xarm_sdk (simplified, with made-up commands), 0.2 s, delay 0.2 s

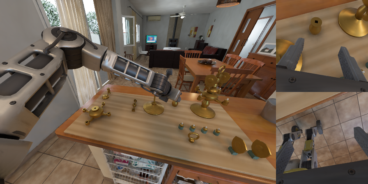R 340 -300 218, 0 0 -100, 0 -100 0, 110. L 576 0 147, 68 -34 -65, -44 -90 0, 63. Base. Head 20 31. Camera 124 31 429, 80 30 -52, 35 -94 0
right.set_servo_cartesian([340.0, -300.1, 217.7, 180.0, 0.0, 0.0])
right.set_gripper_position(850)
left.set_servo_cartesian([576.2, 0.1, 146.9, 179.7, -49.7, -26.0])
left.set_gripper_position(486)
base.move(0.0, 0.0, 0.0)
head.move(20.5, 31.3)

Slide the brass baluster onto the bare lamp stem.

right.set_servo_cartesian([339.9, -300.2, 217.3, 180.0, 0.0, 0.0])
left.set_servo_cartesian([642.8, -16.5, 94.8, 180.3, -50.2, -22.3])
